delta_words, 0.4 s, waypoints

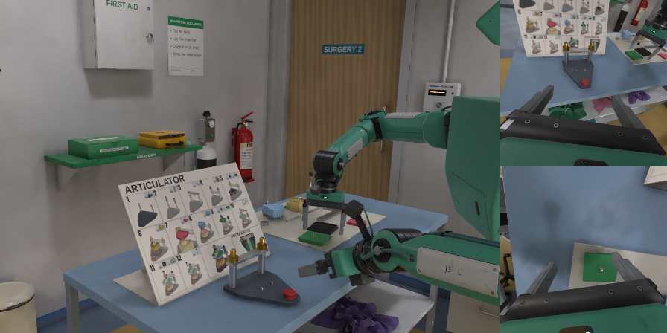R 241 470 1326, 0 100 -1, -94 0 34, 104. L 168 384 850, -42 50 76, 88 1 48, 110. Base. Camera 540, 1 21 98, 100 -3 0

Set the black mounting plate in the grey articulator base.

R right 26 down 4 away 156 cw 10 L right 0 tipaway 0 B500500500
